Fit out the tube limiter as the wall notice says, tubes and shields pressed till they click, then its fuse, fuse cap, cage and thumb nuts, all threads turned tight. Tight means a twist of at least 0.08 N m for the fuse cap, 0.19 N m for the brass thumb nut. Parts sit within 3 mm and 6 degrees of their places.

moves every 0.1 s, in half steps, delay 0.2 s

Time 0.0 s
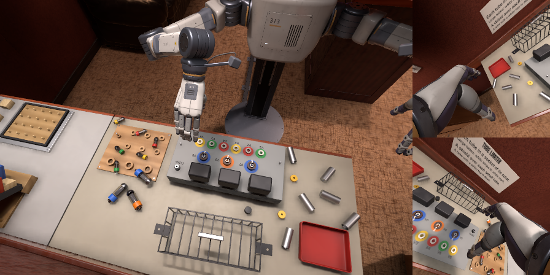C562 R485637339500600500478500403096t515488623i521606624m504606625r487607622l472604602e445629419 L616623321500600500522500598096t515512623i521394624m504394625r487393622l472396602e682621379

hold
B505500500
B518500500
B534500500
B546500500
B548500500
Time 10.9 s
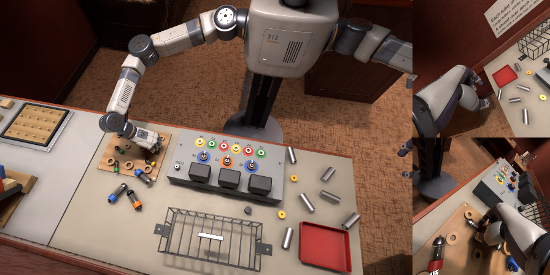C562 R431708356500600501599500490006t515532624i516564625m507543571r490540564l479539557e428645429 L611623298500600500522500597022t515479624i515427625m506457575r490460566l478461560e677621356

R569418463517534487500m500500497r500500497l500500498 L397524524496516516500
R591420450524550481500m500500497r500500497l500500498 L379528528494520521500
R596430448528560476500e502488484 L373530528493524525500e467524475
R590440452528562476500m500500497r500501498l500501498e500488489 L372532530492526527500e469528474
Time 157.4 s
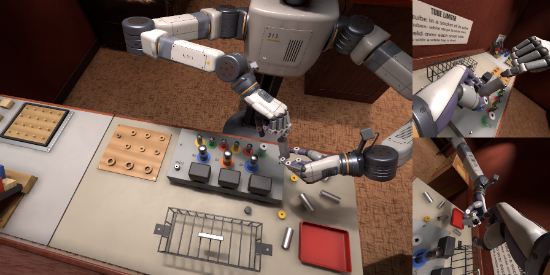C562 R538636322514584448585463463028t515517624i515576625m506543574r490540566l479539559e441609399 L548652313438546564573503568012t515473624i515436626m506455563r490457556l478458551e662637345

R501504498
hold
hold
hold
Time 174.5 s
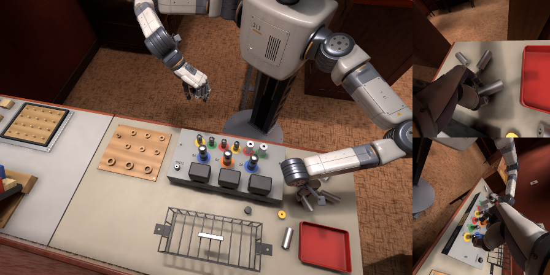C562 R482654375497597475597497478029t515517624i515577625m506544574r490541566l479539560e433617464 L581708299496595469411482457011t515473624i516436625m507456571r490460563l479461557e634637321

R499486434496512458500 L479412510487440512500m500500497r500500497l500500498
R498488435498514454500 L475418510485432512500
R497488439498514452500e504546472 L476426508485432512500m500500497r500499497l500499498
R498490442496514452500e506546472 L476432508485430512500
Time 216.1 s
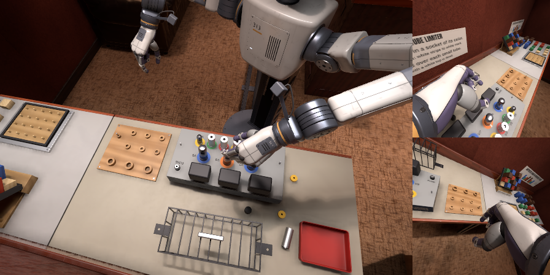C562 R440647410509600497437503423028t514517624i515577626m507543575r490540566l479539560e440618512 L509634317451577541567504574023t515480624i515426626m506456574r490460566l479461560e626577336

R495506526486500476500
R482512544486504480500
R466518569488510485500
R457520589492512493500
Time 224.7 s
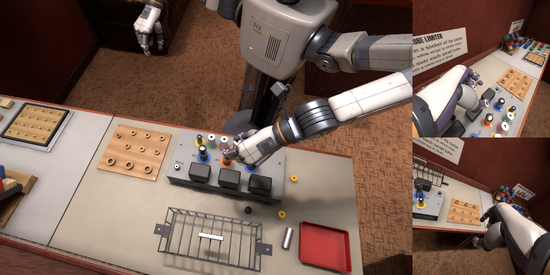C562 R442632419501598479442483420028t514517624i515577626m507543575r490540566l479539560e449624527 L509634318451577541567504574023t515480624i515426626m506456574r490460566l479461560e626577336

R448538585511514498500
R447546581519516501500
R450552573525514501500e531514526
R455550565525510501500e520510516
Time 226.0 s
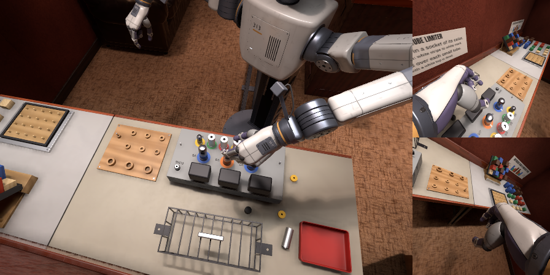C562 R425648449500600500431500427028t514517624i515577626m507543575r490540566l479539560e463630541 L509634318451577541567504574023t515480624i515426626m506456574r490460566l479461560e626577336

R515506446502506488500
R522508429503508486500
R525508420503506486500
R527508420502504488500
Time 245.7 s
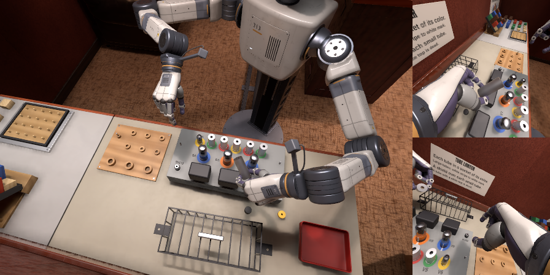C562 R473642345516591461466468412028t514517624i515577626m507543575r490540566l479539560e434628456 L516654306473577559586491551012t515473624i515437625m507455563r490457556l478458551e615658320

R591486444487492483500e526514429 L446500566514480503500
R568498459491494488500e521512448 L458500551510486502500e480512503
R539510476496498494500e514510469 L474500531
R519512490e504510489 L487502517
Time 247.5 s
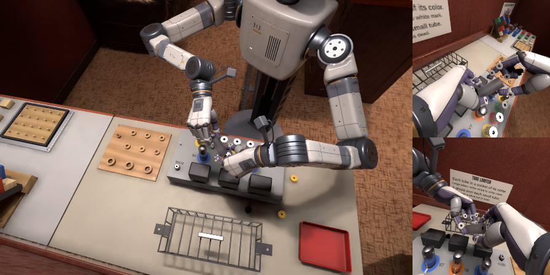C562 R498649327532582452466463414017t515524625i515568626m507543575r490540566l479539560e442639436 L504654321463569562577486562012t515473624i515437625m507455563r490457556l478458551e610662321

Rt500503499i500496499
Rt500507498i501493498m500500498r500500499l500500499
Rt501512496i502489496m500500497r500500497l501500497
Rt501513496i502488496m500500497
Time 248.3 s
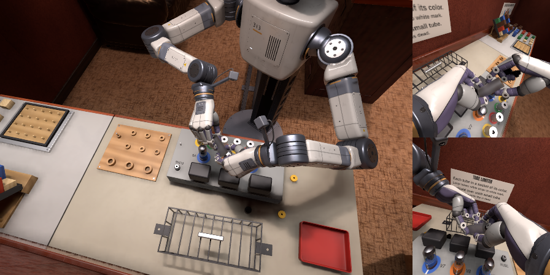C562 R499649327532582452466463414012t515528624i515564625m507544571r490540562l479539556e442639436 L504654321462569562577486562012t515473624i515437625m507455563r490457556l478458551e610662321

Lt500502500i500498500
Rm500500497r500501497l500500498 Lt500504500i500496500
Lt500507500i500491500m500500502r500501502l500501501
Rm500500497l500501498 Lt500505500m500501506r500502506l501502503
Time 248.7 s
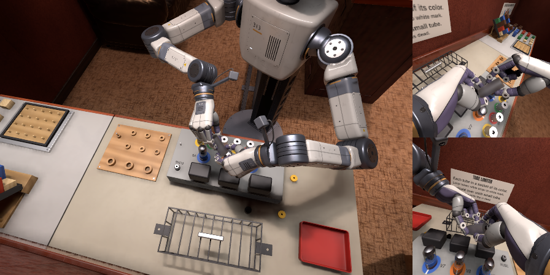C562 R499649327532582452466463414012t515527624i515564625m507544567r490540559l479540554e442639436 L504654321462569562577486562015t515476624i515435625m507455563r490457556l478458551e610662321

Rt501508498i501492498r499501499 Lt500502500m500500506r500501505l501502505
Rt500505499i500495499m500501499r499502499l500501500 Lm499500506l500501503
Rm500501501r500501501 L504494495m499501505r500500502l500500502
Rl500500502 L510480484m500501504r500500502l500500502
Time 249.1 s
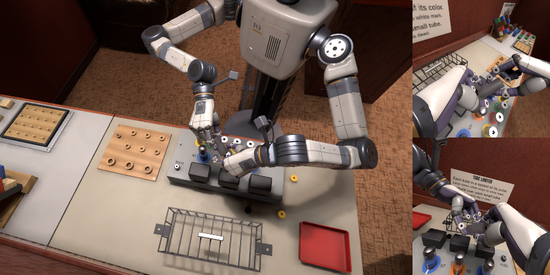C562 R499649327532582452466463414012t515527624i515564625m507544564r490541557l479541551e442639436 L504654321462569562577486562024t515481624i515427625m507456569r490459561l479461555e610662321

R495506509502498505500m500500502r500500502 L523468466m500500502r500500502
R485514524509492516500 L538462450m500500501r500500502l501500502
R475524540518484528500 L549470441m500500501r500500502
R469528550526476539500 L553482443r500500502l500500502
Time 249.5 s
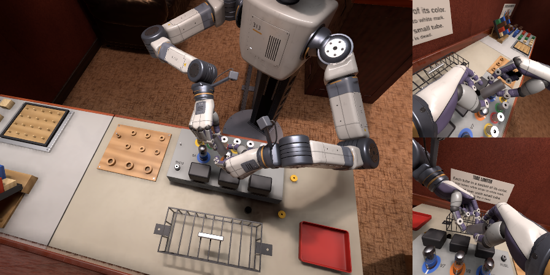C562 R498650328531583453467463413013t515527624i515565626m507544566r490542559l478541553e441638437 L506650317462569562577486562024t515481624i515426625m506456573r490459563l478461557e612659320

R469530550530472545500e485436522 L549494452
R469530548531470550500t501506499e492434516 L539500463r500501501l500500501
R470532547533470550500t501507498i501493498 L526500475
R472534547533470550500r500500499
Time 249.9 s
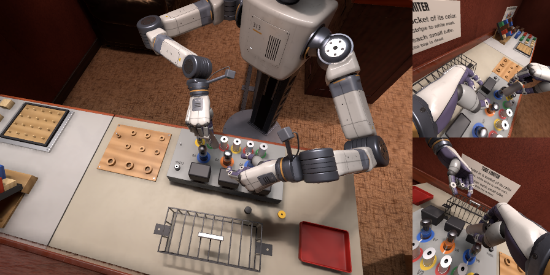C562 R492656337514595471489472405013t515527624i515565626m507544566r490542559l478541553e438628442 L516647307462569562577486562024t515481624i515426625m506457574r490459565l478461559e617657320

R471538549532472548500m500500499l501500499
R471542549527474542500
R477544540521480531500
R484542526512490519500
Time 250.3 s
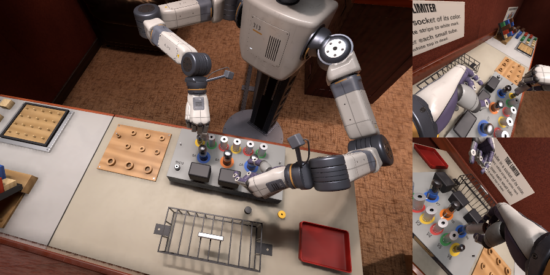C562 R485663347486599490514492401013t515527624i515565625m507544565r490542558l479541553e438620442 L518647305462569562577486562024t515481624i515426625m506457574r490460566l478461559e618657320

R493532512505496508500
hold
hold
R501500498
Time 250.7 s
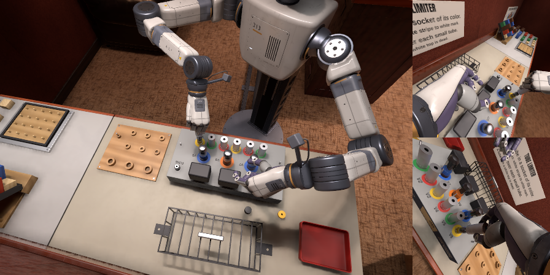C562 R482670352475597496521502402013t515527624i515565625m507544565r490542558l479541553e438621443 L518647305462569562577486562024t515481624i515426625m506457574r490460566l478461559e618657320

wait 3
R500520500498500499500e500506500
R500540500496500499500e496520505
R499556502e496532505
R500558500e497534503
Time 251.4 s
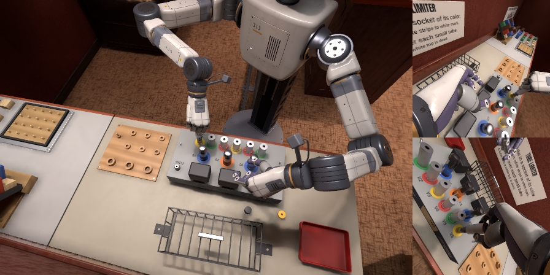C562 R482672352475597496521501402013t515527624i515565625m507544565r490542558l479541553e438623443 L518647305462569562577486562024t515481624i515426625m506457574r490460566l478461559e618656320

R500558500e499528497
R503552499e501526498
R502542501
R502530501
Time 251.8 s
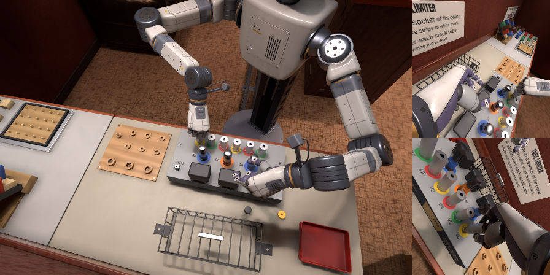C562 R482683352475597495521500402013t515527624i515565625m507544565r490542558l479541553e437628443 L518647305462569562577486562024t515481624i515426625m506457574r490460566l478461559e618657320

R498522499
R499526502t501509499i501492498r500500499
R500530500i501491498m500501499r500501498l500501499
R499536502t502512498i502491498
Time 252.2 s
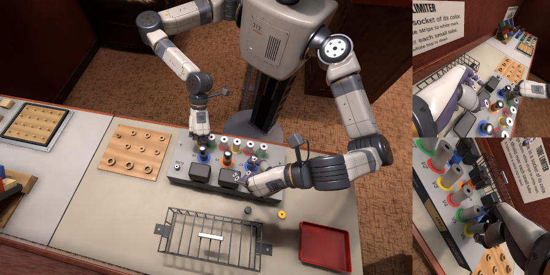C562 R482687352475597494521500402013t515527624i515564625m507544564r490542558l479541553e438631443 L518647305462569562577486562024t515481624i515426625m506457574r490460566l478461559e618657320

R499536504t502513497i502490497m499500500
R502530505l500500499
R502514505
R502498505
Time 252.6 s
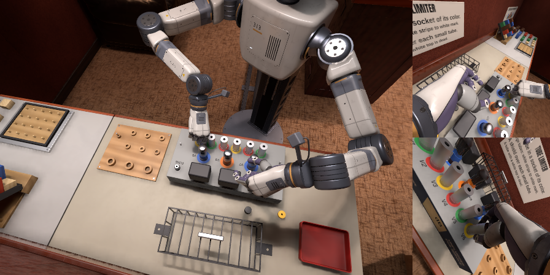C562 R482688351475597493521498402014t514525625i516561625m506546561r490543556l479542551e438632443 L518647306462569562577486562024t515481624i515426625m506457574r490460566l478461559e618657320

R502496505
R503496503
hold
hold
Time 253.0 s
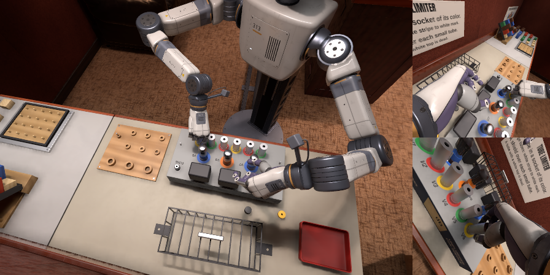C562 R482688352475597495521500402013t514526624i516563625m506545563r490543556l478542551e438631443 L518647305463569562577486562024t515481624i515426625m506457574r490460566l478461559e618657320

hold
Li500499500m500500501
Lt500507502i501491502m499499512
Lt500518502i504480502m498486535
Lt500526499i504474499m498463546
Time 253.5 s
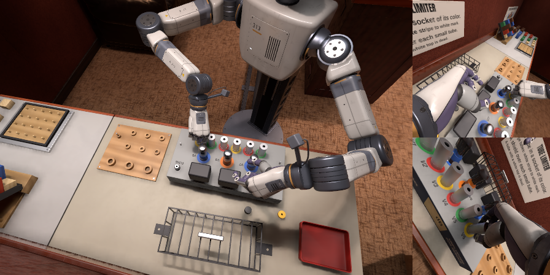C562 R482688352475597495521500402013t514527624i516563625m506545563r490543556l478542551e438631443 L518647305462569562577486562027t515482625i515423626m506457578r490460566l478461559e618657320

Lt500523497i506480497m500443535
Li505489497m502452514
Lm502473501
hold
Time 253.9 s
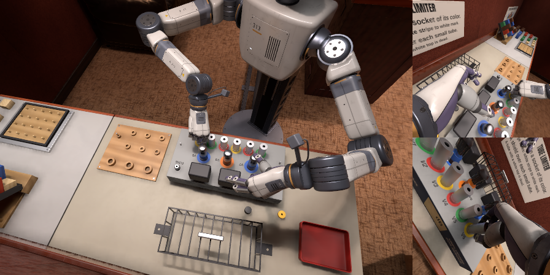C562 R482688352475597495521500402013t514527624i516563625m506545563r490543556l478542551e438631443 L518647305462569562577486562095t515510624i522396625m505403627r490460566l478461559e618657320

hold
hold
Rt501506499i501494499 Lt500485501i501509500m500511500
Rt500501500i500499500 Lt500484501i501510500m500512500
Rt500498500i500502500 Lt500486500i500510499m500512500
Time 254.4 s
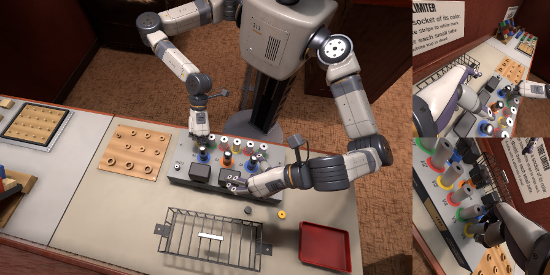C562 R482688352475597495521500402013t514527624i516563625m506545563r490543556l478542551e438631443 L518647305462569562577486562096t515511623i523398625m506394625r490460566l478461559e618657320

Rt500496500i500504500 Lt500488500i500509499m500512500
Rt500491500i500509500m500500502r500499502l500499501 Lt500486500i500512500m500512500
Rt501492500i500511500m500499505l500499503 Lt500488500i500513500m500512500
Ri500508500m500500506r500498506l501498504 Lt500496500i500511500m500512500
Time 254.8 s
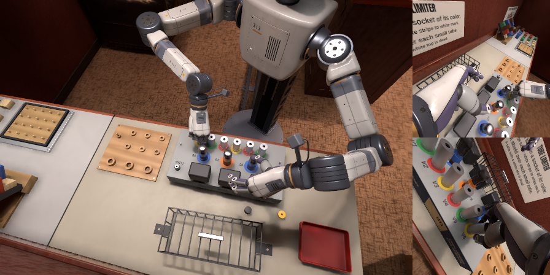C562 R482687352475597495521500402018t514523625i516567625m506545563r490543556l478541551e438631443 L518647305462569562577486562063t515491624i524413625m506412625r490460566l478461559e618657320

Rm500500506r500499504l501499505 Lt500498500i500505500m500505500
Rm500501504l500499503 Lt500502500i500499500
Rm500500504r500500502l500500502 Lt500496500i500502500m500501500r500500499
Rt500501500i499500500m500500505l500500502 Lt500498500i500501500m500502500r500499500
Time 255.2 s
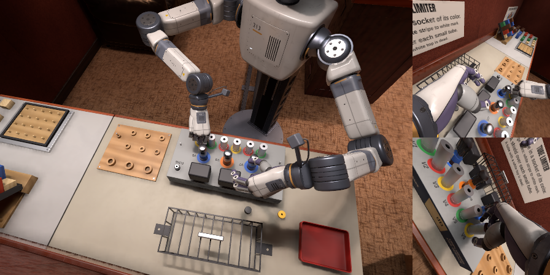C562 R482687352475597495521500402029t515517625i516577625m506544570r490541562l479539556e438631443 L518647305462569562577486562043t515483624i524425625m506424625r490460566l478461559e618657320

Rm500500505r500500502 Lt500497500i500502500r500499500
R496490501m500500505r500500502l500500502 Lt500501500r500500501
R489466500m500500506r500500502 Lt500499500
R464452504499496502500m500500503 Lt499500500
R422460514498490506500m500500499r500499501e481472557 Lt500499500
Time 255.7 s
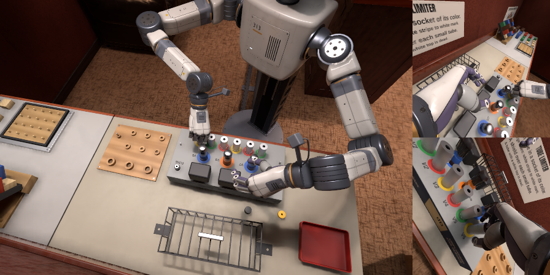C562 R482686352475597495521500402028t515517625i515577625m506544576r490541565l478539559e437630444 L518647305462569562577486562040t515481624i524426625m506425625r490460566l478461560e618657320

R384482526495484507500m500499498e475482585
R363504531495480509500m500500498e476498595
R363518531492476510500m500500498e482508591
R364526529493472512500
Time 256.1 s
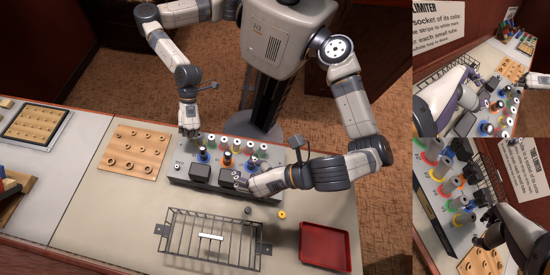C562 R467680355473596491528499404028t515517625i515577625m506543576r490540566l478539559e433626457 L518647305462569562577486562040t515480624i524426625m506425625r490460566l478461560e618657320

R366528528493470514500
R366528528492470516500
R364528529490468516500
R364528529490468516500
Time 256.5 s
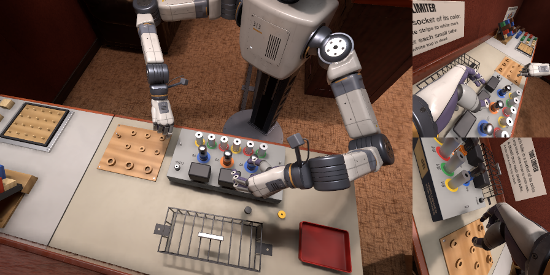C562 R441684360468593481545498411028t515517625i515577625m506543574r490540566l478539559e431629471 L518647305462569562577486562039t515480624i524426625m506425625r490460566l478461560e618656320

R364528529493470514500
R366528528493472514500
R369528527493474512500
R376530525493476512500
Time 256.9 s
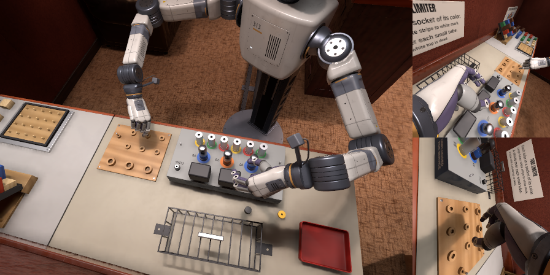C562 R415689365464588470561498421028t515517625i515577625m506543574r490540566l478539559e432637476 L518647305462569562577486562039t515480624i524426625m506425625r490460566l478461560e618656320

R392530522495482509500
R422532516497488508500
R452526510
R479516505
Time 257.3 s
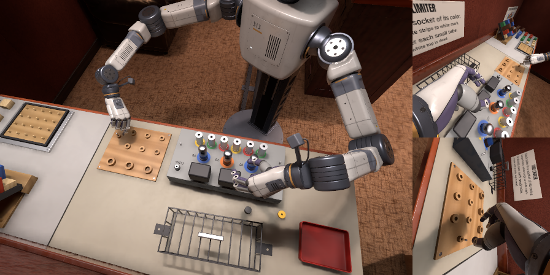C562 R392694369464585461572499431028t515517625i515577625m506543574r490540566l478539559e433644470 L518647305462569562577486562039t515480624i524426625m506425625r490460566l478461560e618656320

R493504502
hold
hold
hold
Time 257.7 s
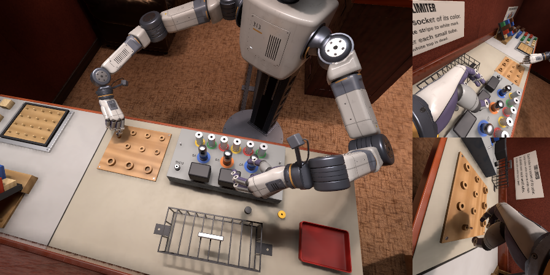C562 R388697370463584460573500432028t515517625i515577625m506543574r490540566l478539559e434645468 L518647305462569562577486562039t515480624i524426625m506425625r490460566l478461560e618656320

R499516497t500511500i500489500 Le495508496
R497532497501498498500t500512500i500488500
R497542497t500512500i501487500
R497532497t500503499i501495499l501500500
R502522501t500507498i501492498m500500498r500501498l501500498
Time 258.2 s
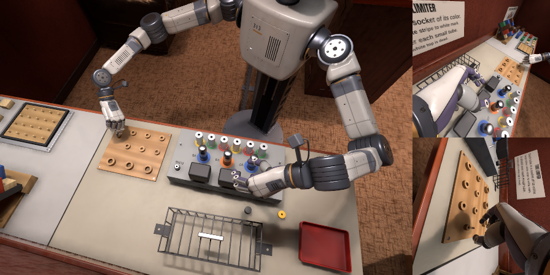C562 R388701370464584461573500432013t515527625i515567626m506543574r490540566l478539559e434648466 L518647305462569562577486562039t515480624i524426625m506425625r490460566l478461560e618657320

R502506501t500500499i500498500m500500501r499500500l501500500
Rt500504499i500496499m500500499r500500499
Rt501506499i501493498m500500497r500500497l500500498
Rt500500501i500502501m500500501r500500501l500500501
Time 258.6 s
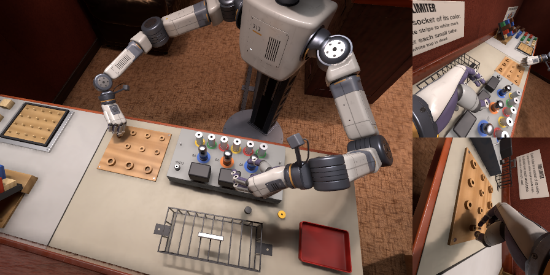C562 R388704370464585460574499432005t515532623i516560625m506543574r490540565l479539559e434650465 L518647305462569562577486562039t515480624i524426625m506425625r490460566l478461560e618657320

Rt500500502i500501502m500500502
Rt499501501i499500501
Rt500504500i500496500
Rt500505500i501495500
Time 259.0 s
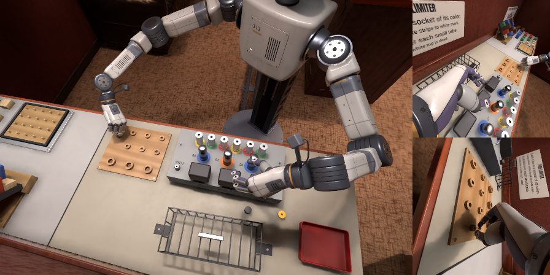C562 R388705370464585460574499432002t515534624i516559626m506543574r490540566l479539559e434650465 L518647305462569562577486562039t515480624i524426625m506425625r490460566l478461560e618657320

Rt500504500
Rt500501499i500498499
Rt500502499i500497499m500500499r500500498l500500499
Rt500504499i500496499m500500498l500500498
